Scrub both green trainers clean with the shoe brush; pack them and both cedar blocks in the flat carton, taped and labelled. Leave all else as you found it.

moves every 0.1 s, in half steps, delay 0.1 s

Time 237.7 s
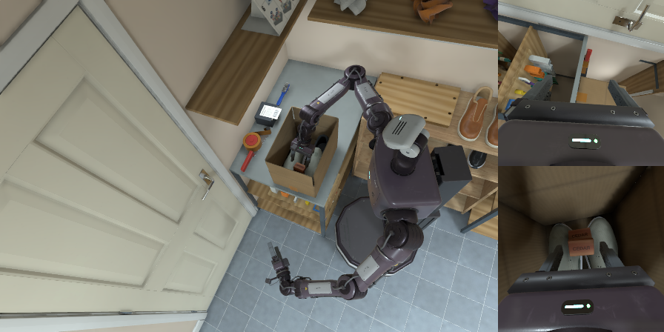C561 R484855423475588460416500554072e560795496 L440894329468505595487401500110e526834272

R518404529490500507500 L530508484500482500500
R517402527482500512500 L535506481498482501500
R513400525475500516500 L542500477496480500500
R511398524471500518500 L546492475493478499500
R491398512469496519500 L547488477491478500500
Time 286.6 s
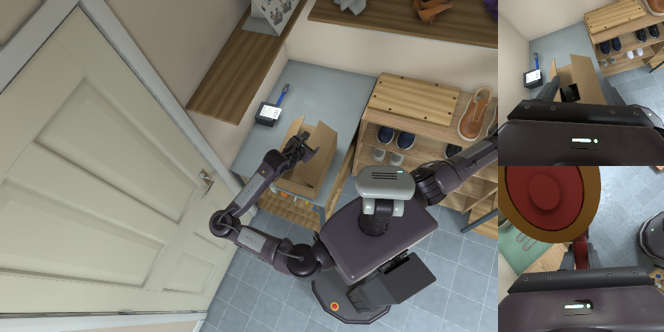C561 R717834397530588464412512455022e650742371 L500790415537567564569527433080e419752320

R498542496e496550509 L498546496e503542505
R500542496e497552506 L500546496e503544505
R499536494e499550503 L500540496e503544505
R497536495e499548503 L500538496e503544505
R499534494e498548505 L497538495e503540505
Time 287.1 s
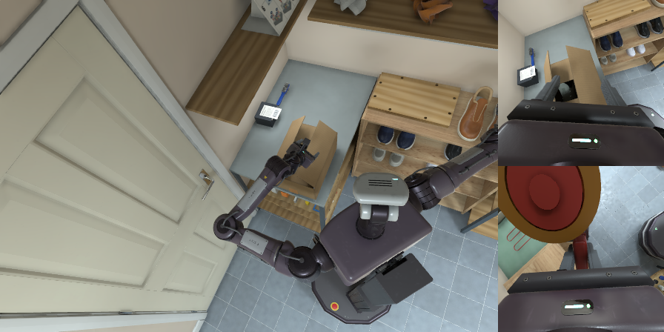C561 R716847397531588464412512455022e650754371 L499803415537567564569526433080e418765320

R497528495e499544503 L496532497e503536505
R497514495e500534500 L498518496e504526507
hold
hold
L498498496
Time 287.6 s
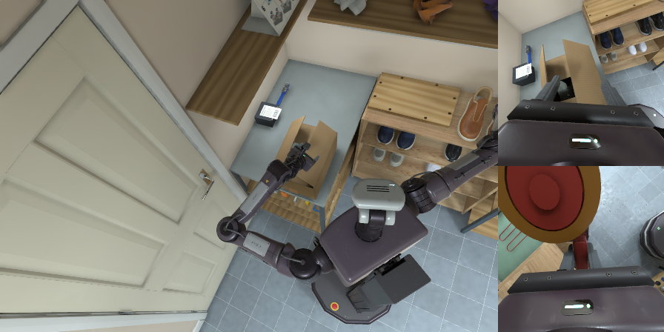C561 R716854397531588464412512455022e651762371 L499810415537567564569526433080e418773320

hold
hold
R487496500501500502500 L496500497500498500530
R473494505502500504500 L496500497499498498500
R450492513505498509500 L495500496
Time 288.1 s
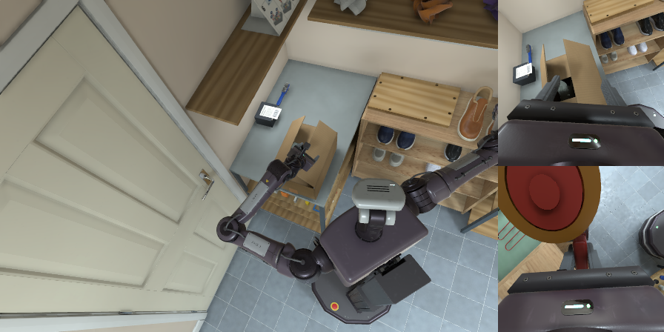C561 R715854398529589465411511455022e651761370 L499810415536567564570526433080e418773320

R428490523508498514500 L494500497499498498500
R406490532512498518500e502466478
R389490542515498524500e499460480 L496498497499498498500
R380488547514496526500e499472485 L495498498499498498500
R376486553517496527500e501484486 L493500499499496498500
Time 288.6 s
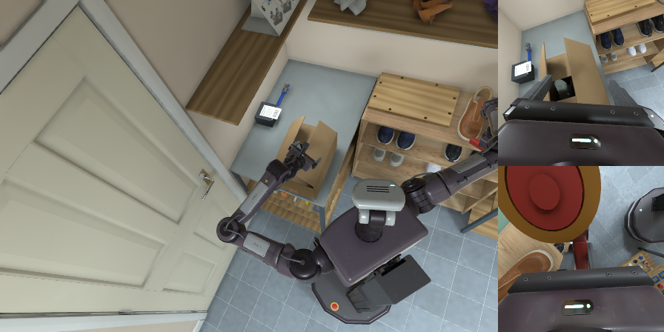C561 R691852407513596476411501454022e652752364 L498810415537567564571524434110e418773320

R376486557518498529500 L492502498499494498500
R380486560518498529500 L492500498498494496500
R383486565520498528500 L490500499497496495500
R386486571520498528500 L488500499498496496500
R386484575520498528500 L488500499498494496500
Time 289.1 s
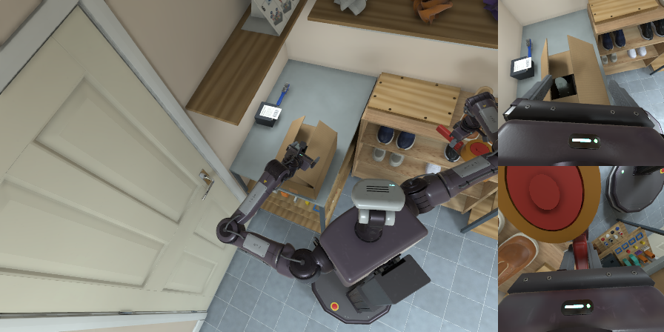C561 R658849425486599494414485450022e653751360 L496811416536568564575521437110e418773319

R390484578521500527500 L490502499496494497500
R394484582520500525500 L488502499495494496500
R395484584521500527500 L488500499497492495500
R399482586521500527500 L487502500497490495500
R401480585521500527500 L486502499497492495500
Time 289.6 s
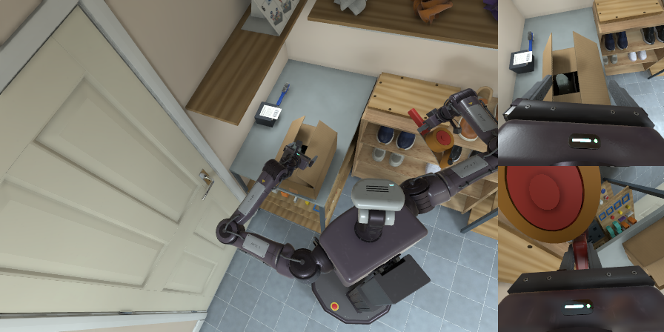C561 R628846448460591514420473446022e653757365 L493812417534568565580516442110e418774318

R402480587521500527500 L484502500495492496500
R402480587521500527500 L486500499495492496500
R401478585521500527500 L487500500497492495500
R401476583519500526500 L487502500497492495500
R399476582519500526500 L488502499497494495500
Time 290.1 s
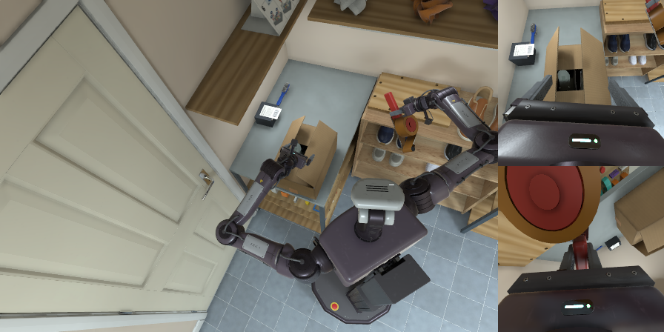C561 R600841473437572530429464439022e648767375 L489813418532569564585509448110e417774318

R397476578518500529500 L488500499497494495500
R394476573516500530500 L490500499498494496500
R392474569516500530500e443546554 L490500499496494497500
R389472564514500531500e435546556 L489500497496494497500
R386468559512500530500e425550554 L491500496498496496500
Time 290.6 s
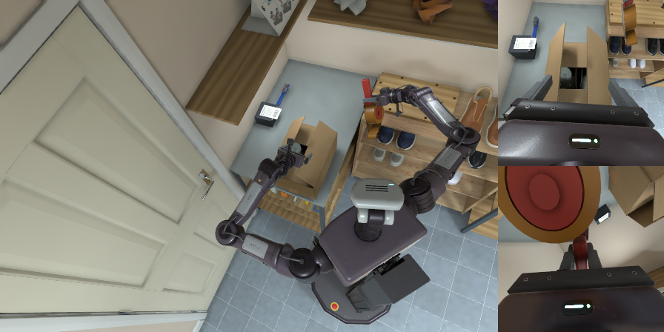C561 R571836495420545539442455432022e637780389 L486813419531570564588504453110e417775317

R383470552510500531500e414552551 L492500498498496496500
R382468547509502534500e407548548 L492498498498496496500
R382470543506502533500e396542543
R386470537505502531500e385534539 L496500497499498498500
R402474528505502527500e388524533
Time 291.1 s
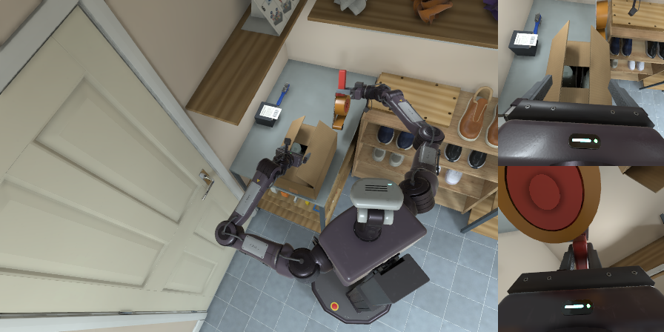C561 R539829510411515542457445428022e614793401 L485814419531571564589501455110e417775317

R422478519504502520500e395512525 L497498495500498500500
R448482510501500515500e412500518 L497498495500498500500
R470486503500500509500e438494511 L498498496499498498500
R487490498e466496505
hold
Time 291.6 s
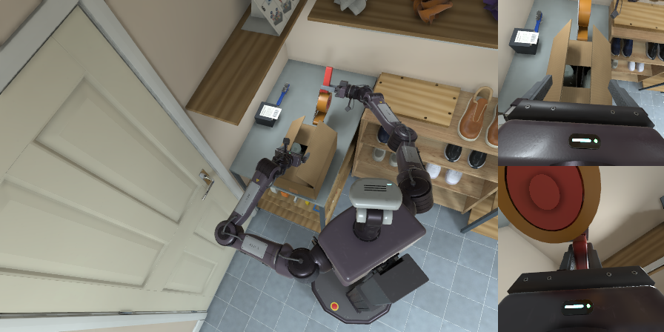C561 R523825515410501543465441427022e593796407 L484814419530571564590500457110e417775317

R501494490501500502500
hold
hold
hold
hold
R499494489 L498498496
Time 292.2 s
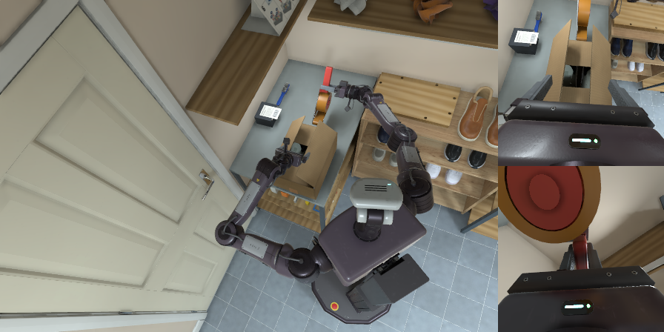C561 R523825515410500543465441427022e592796407 L484814419530571564590500457110e417775317

R498492488 L497496495
R499492489
hold
hold
hold
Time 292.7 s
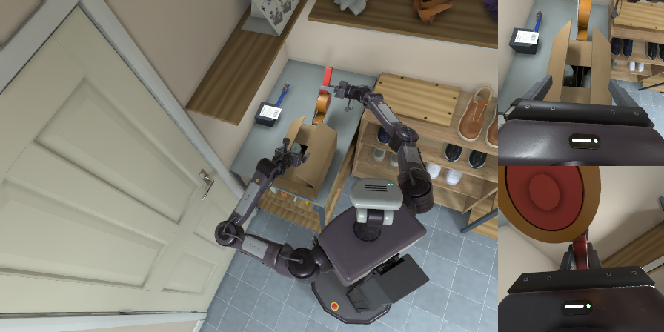C561 R523825515410500543465441427022e594796407 L484814419530571564590500457110e417775316

L499508498
L503520501
L505538504
L503556505
L502564504
